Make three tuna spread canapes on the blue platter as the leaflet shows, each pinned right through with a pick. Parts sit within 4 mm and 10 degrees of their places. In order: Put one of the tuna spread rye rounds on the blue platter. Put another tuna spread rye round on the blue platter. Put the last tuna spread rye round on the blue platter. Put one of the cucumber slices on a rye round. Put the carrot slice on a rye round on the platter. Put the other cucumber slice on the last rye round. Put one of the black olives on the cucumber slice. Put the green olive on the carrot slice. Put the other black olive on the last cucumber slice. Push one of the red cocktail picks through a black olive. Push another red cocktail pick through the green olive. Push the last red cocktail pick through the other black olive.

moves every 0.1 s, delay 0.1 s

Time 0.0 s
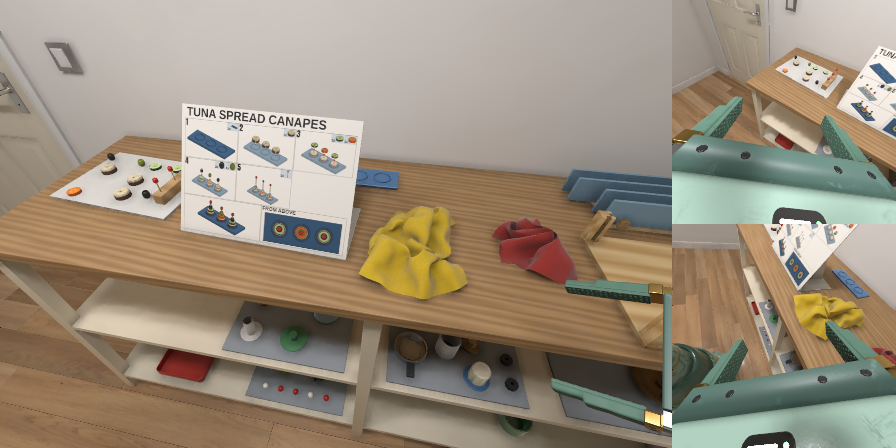C541 R567584297432549555541462583110e617592204 L361551299468542585595513529110e426487289 E505542

hold
R500499500
R498497502501499502500
R494493506503499505500e500502505
R491488509504498507500e500503508
R488482512506497510500e500504512
R486476516508497514500e499505516
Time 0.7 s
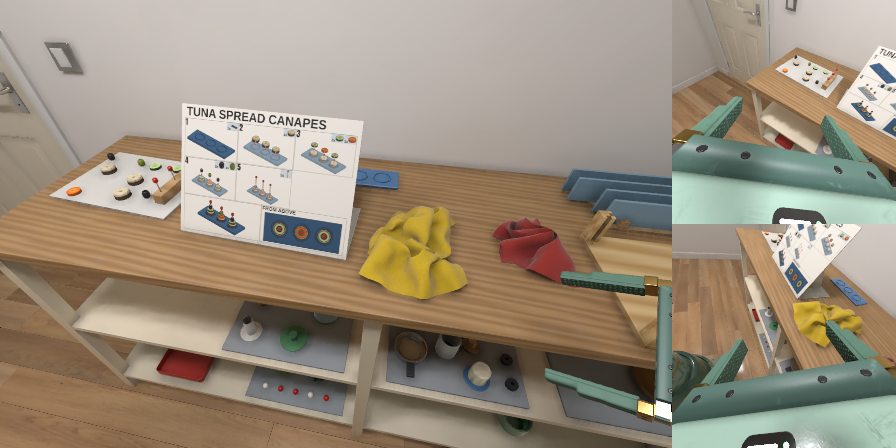C541 R565581299429543555541462583110e617592207 L361551299468542585595513529110e426487289 E505542

R484471519509496517500e499506519
R484465521509496520500e498506523
R486460523510497522500e497507526
R488455525511498524500e496507529
R491451528510499526500e495506533
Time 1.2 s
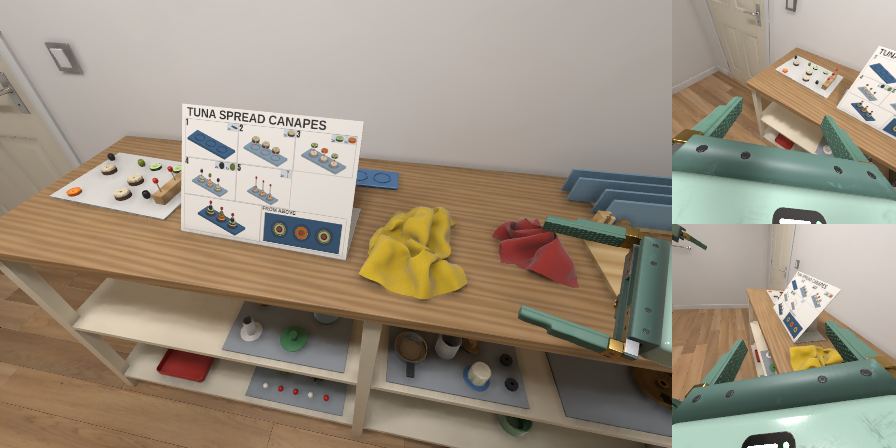C541 R557564310416508554548464580110e616595219 L361551299468542585595513529110e425487289 E505542

R495449532509500528500e494504536
R499450536507501529500e493502539
R503452541503502529500e492499541
R504457546499504528500e493494543
R504463552495506526500e493490544
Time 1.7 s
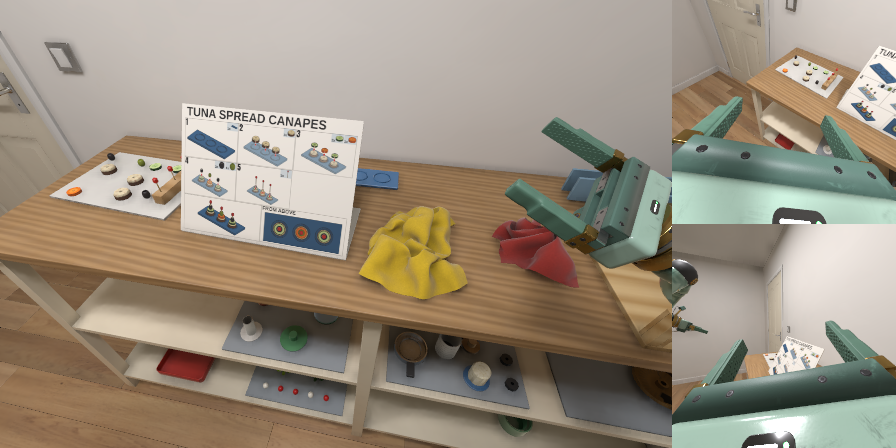C541 R555538329425460552562482576110e614596240 L361551299468542585595513529110e426487289 E505542

R503472557490507523500e492486544
R500481561486508519500e493480544
R496490563482509514500
R491500563478509509500
R488508560476510505500e493467538
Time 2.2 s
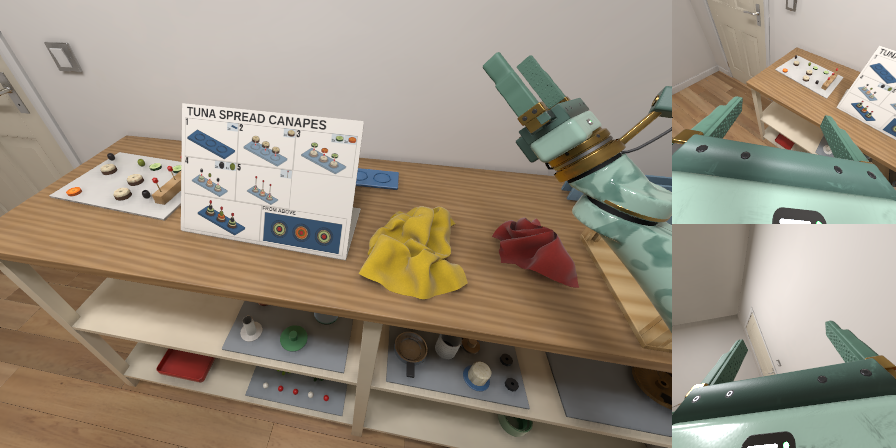C541 R556525360451448570571523567110e610586264 L361551299468542585595513529110e426487289 E505542

R488516555475510499500e492465535
R487522549473510494500e494460531
R491524541473510490500e494457528 L500499499
R496525532473510487500
R503524524474510486500
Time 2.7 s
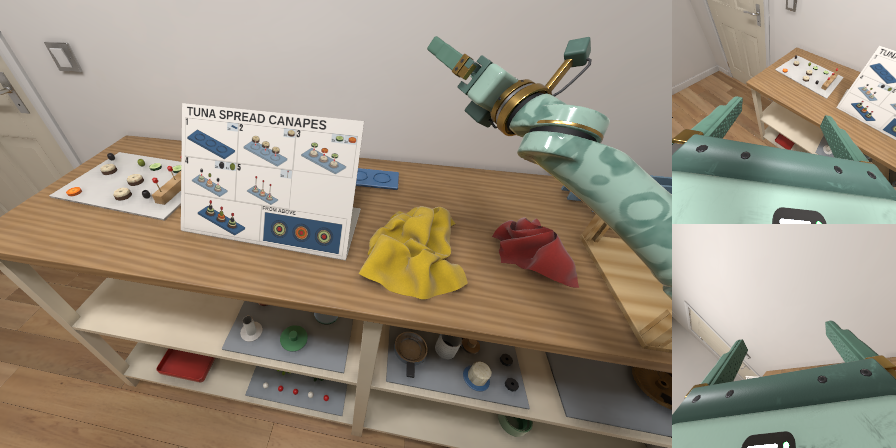C541 R549533389465487593581545537110e606567282 L361551299468542585595513529110e426487289 E505542

R509521516475510484500
R514517509477509484500e494456512
R519512503479508484500e495456509
R523506498481508485500e496461504
R523502495482507486500e494465503
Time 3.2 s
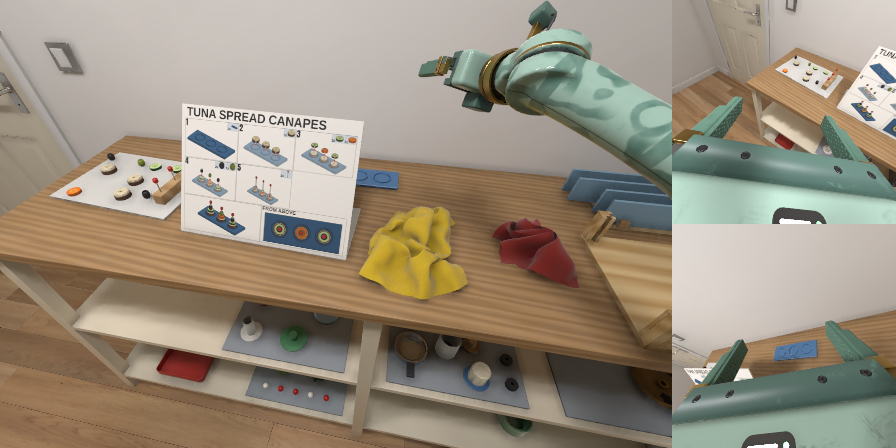C541 R554545397485535592596529505110e603544290 L361551299468542585595513529110e426487289 E505542

R523498493484507488500e494468501
R522496491487506490500e495474501
R520494491489505492500e496477499
R517495492491504493500e496482499
R513494493493503495500e497484498
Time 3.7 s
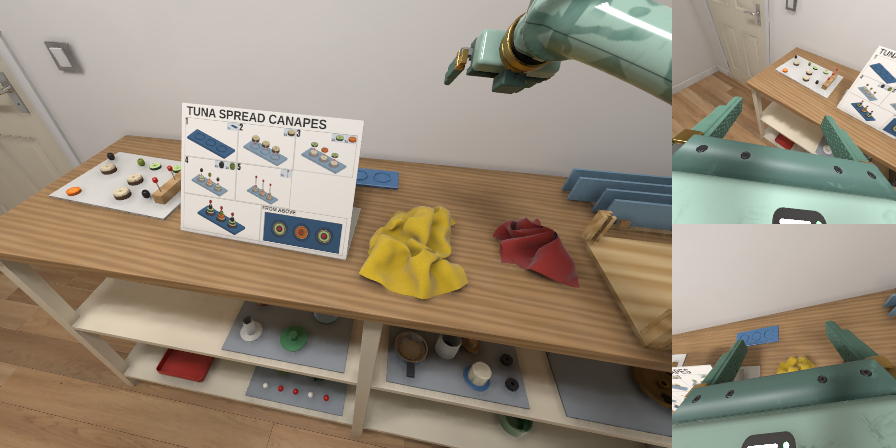C541 R566544394505560580599507489110e600528290 L361551299468542585595513529110e426487289 E505542

R508496494495502497500
R504496497498501498500
R502499499
hold
hold
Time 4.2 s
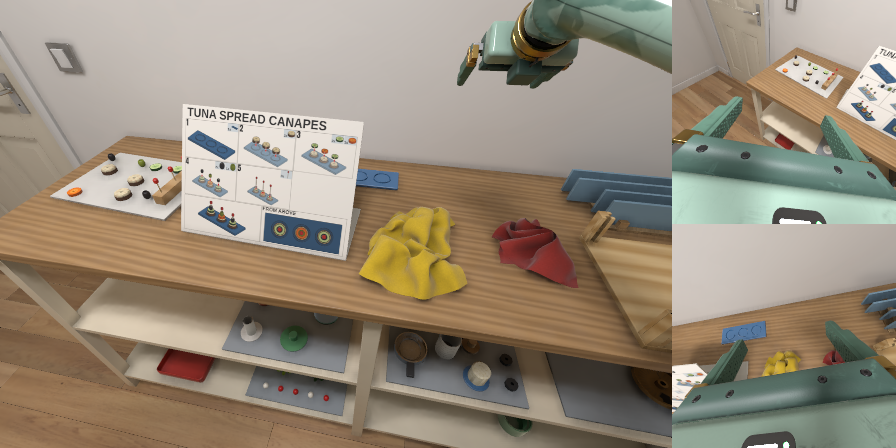C541 R570543392511565575599500486110e600524290 L361552299468543585595513529110e425487289 E505542

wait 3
B501501501
B503503503
B505506506
B507508508
B509510509
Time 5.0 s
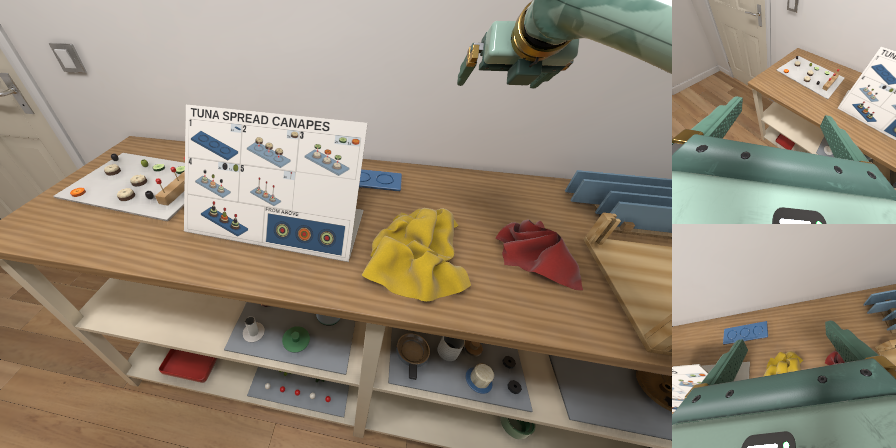C541 R570543392511565575599500486110e599524290 L361551299468542585595513529110e425487289 E505542

B510512511
B512514514
B514516516
R499500500 B516519518
B517521519
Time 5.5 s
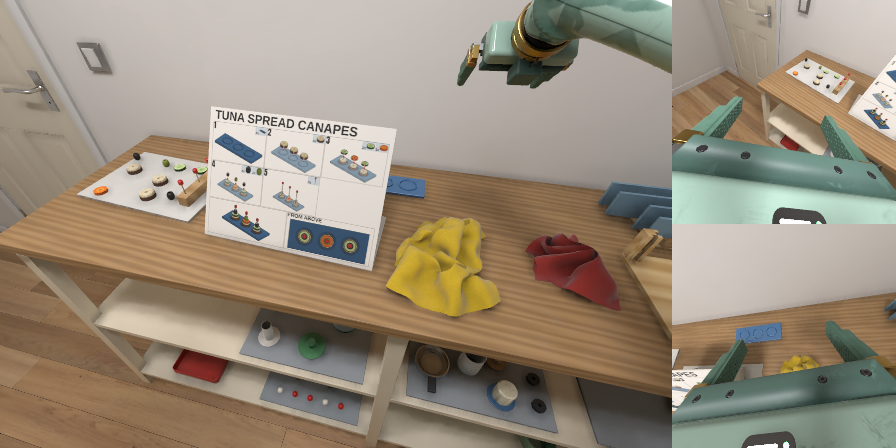C541 R570543392511565575599500486110e599524290 L361552299468542585595513529110e425487289 E505542

B518522521
B520523523
B521525524
B522527525
B524528527
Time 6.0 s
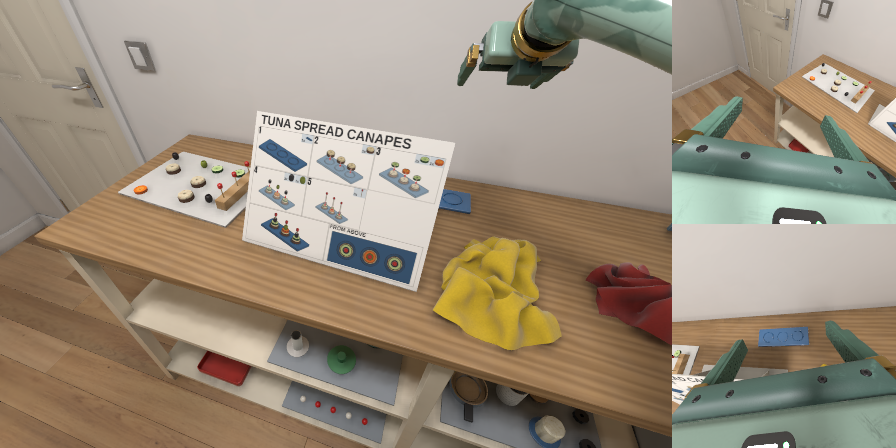C541 R570543392511565575599500486110e599524290 L361551299468542585595513529110e425487289 E505542

B525529528
B525530529
B526531530
B527532530
B527533531
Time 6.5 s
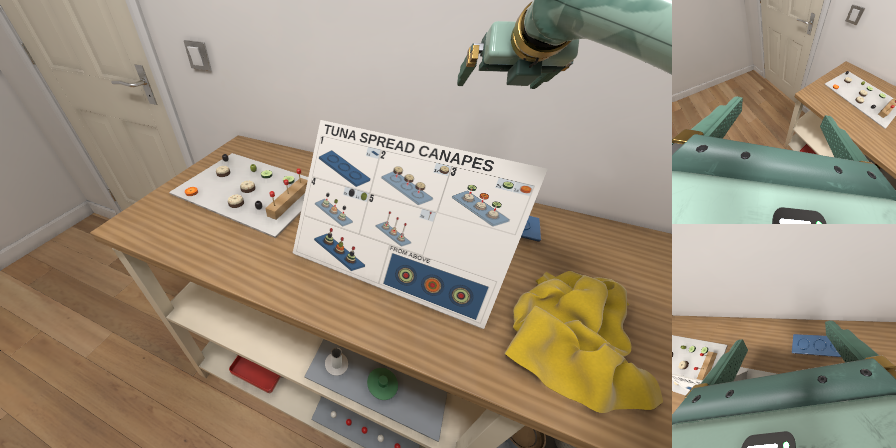C541 R570543392511565575599500486110e599524290 L361552299468542585595513529110e425487289 E505542

B527533532
B528533532
B528534531
B527534531
B527533531
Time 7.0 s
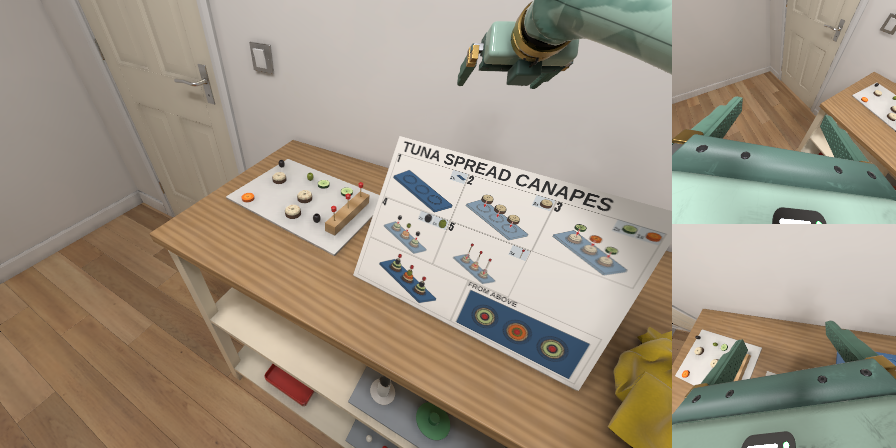C541 R570543392511565575599500486110e599524290 L361552299468542585595513529110e425487289 E505542

B527532531
B527532531
B527531530
B526531529
B524530528
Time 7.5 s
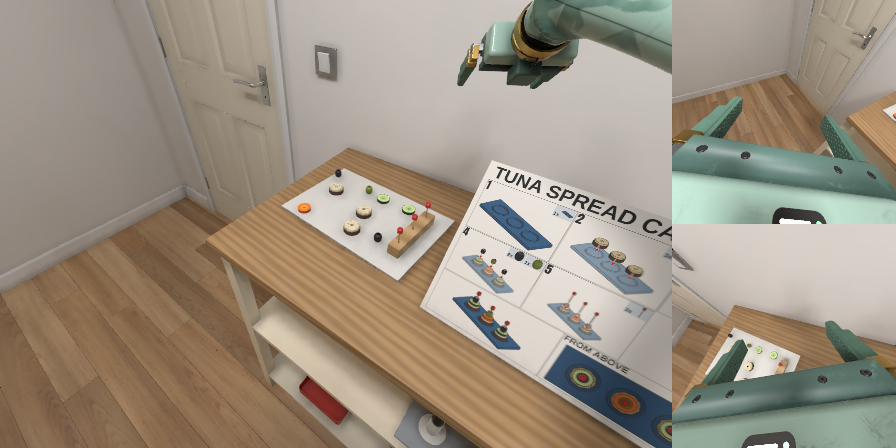C541 R570543392511565575599500486110e600524290 L361552299468543585595513529110e425487289 E505542

B523528527
B523527526
B522526525
B520524523
B519523522
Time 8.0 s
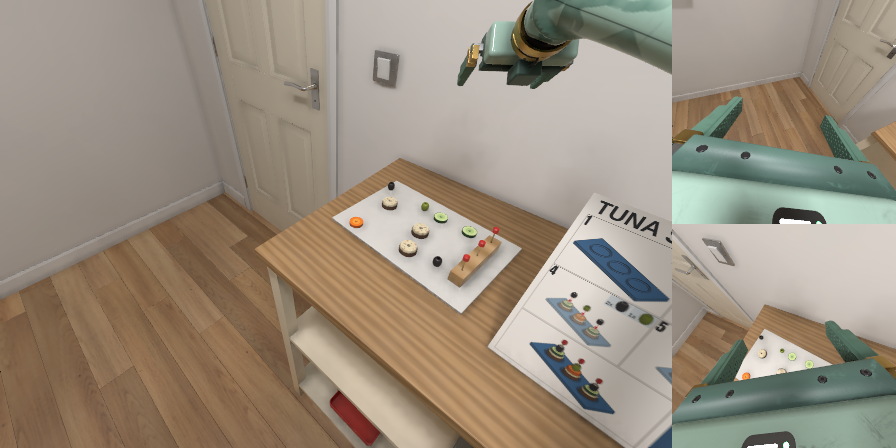C541 R570543392511565575599500486110e598524292 L361552299468542585595513529110e423487290 E505542

B518521520
B516519518
B514517516
B513515514
B511513513
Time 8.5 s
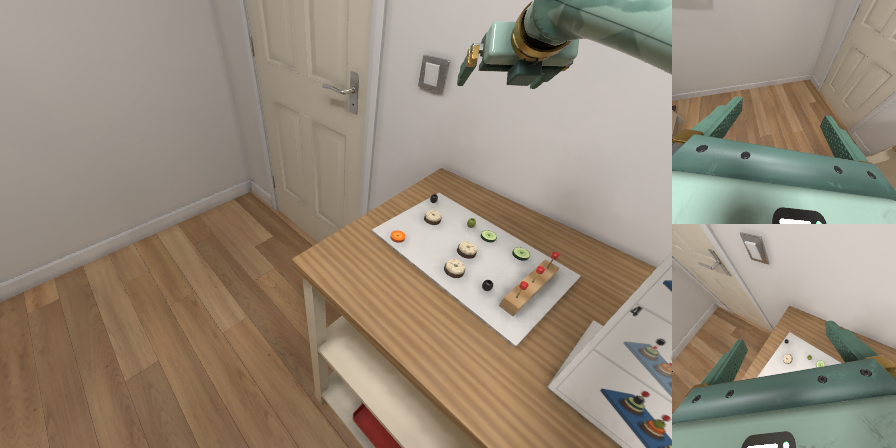C541 R570543392511565575599500486110e600524290 L361552299468543585595513529110e425487289 E505542

B509511511
B508508508
B506506506
B503504504
hold
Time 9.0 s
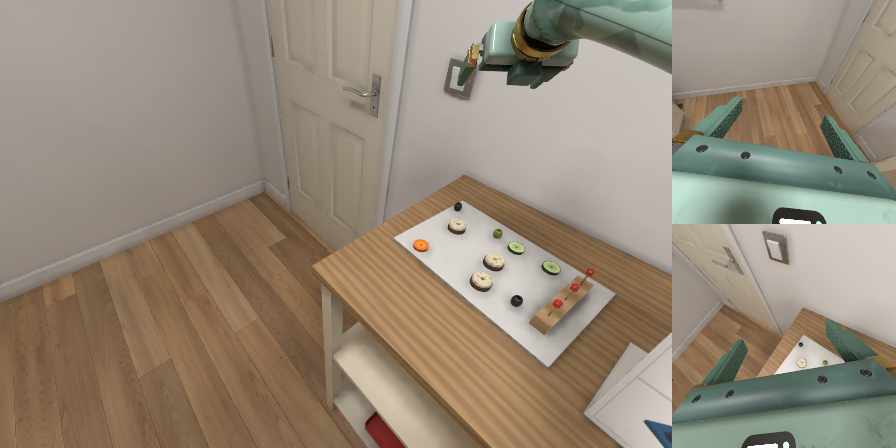C541 R570543392511565575599500486110e600524290 L361552299468543585595513529110e425487289 E505542

hold
hold
hold
hold
hold
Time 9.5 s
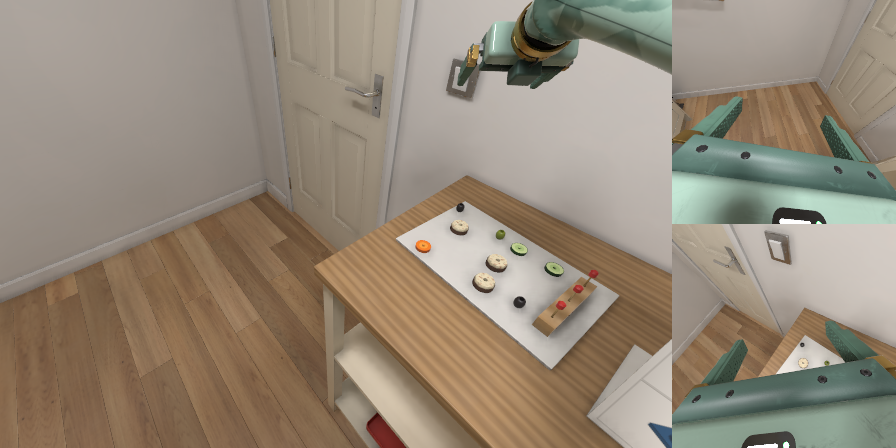C541 R570543392511565575599500486110e600524290 L361552299468542585595513529110e425487289 E505542

hold
hold
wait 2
E486499
E459496
E425493
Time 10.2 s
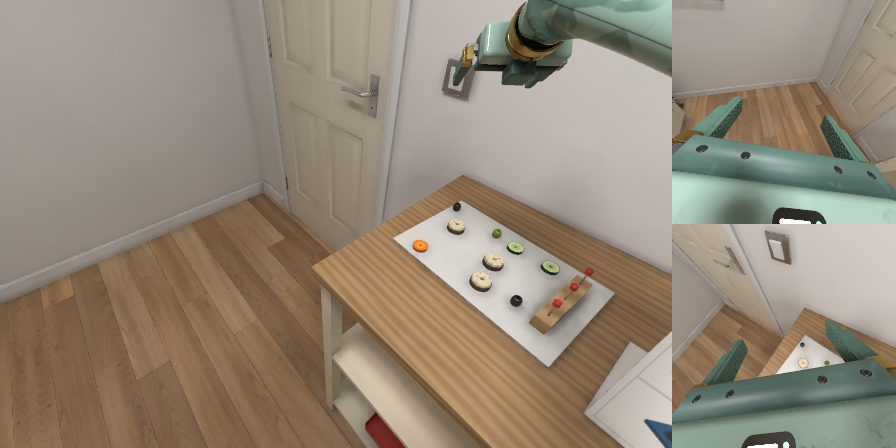C541 R566543394509565575599500488110e598524293 L359552295466542584594513532110e424487287 E503542

E396491
E381490
E383490
E403491
E436494
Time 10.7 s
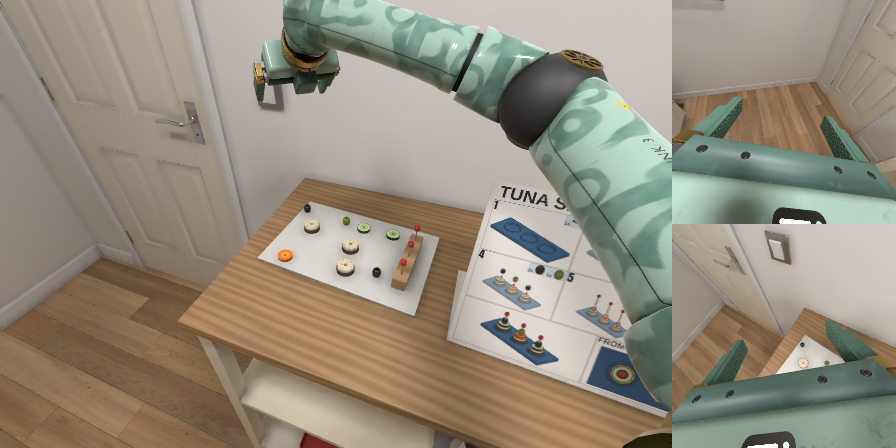C538 R469544403468565569590500543110e549525334 L345553210427542553563513577110e405488237 E471539

hold
hold
hold
hold
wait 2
R502505500
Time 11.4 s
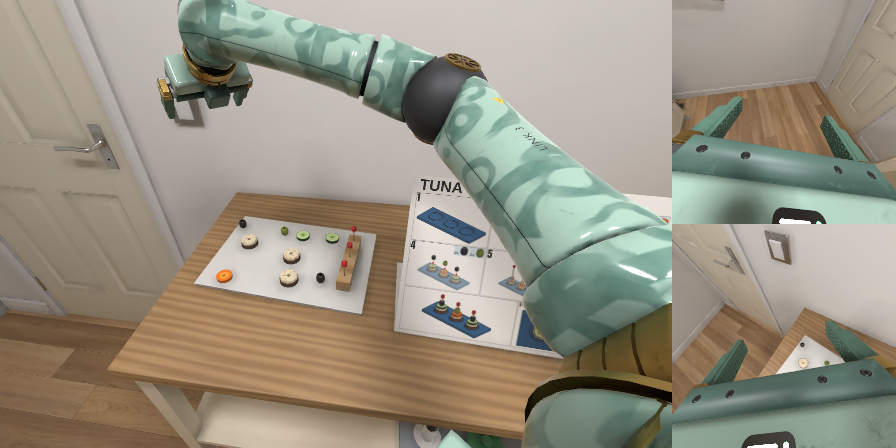C538 R441544395457565562582500557110e531526340 L350553185419542540549513586110e405488221 E462538

R504511501
R504519501
R504527501499499500460
R504536501499499499460
R504542500499499499465
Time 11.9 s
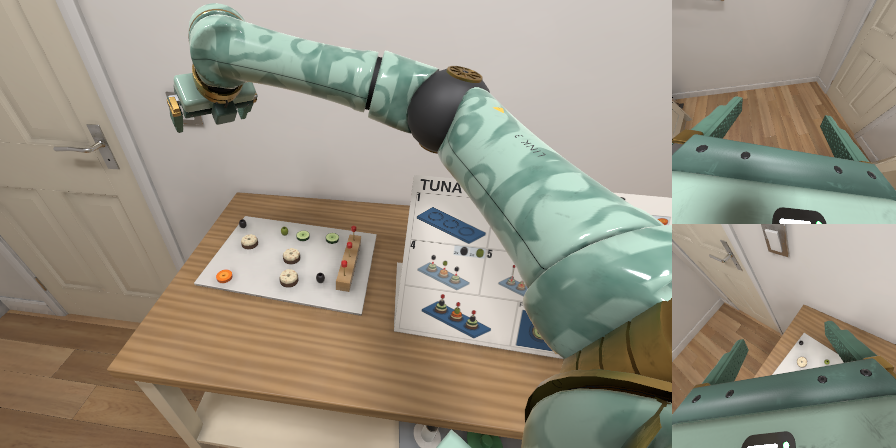C537 R442553395457566562582500557093e534530342 L350553185419542540549513586110e405488221 E462538

R504546500498499499500
R504548500498499499500
R503549500498498498500
R503549500
R503548500498499499500e499518500
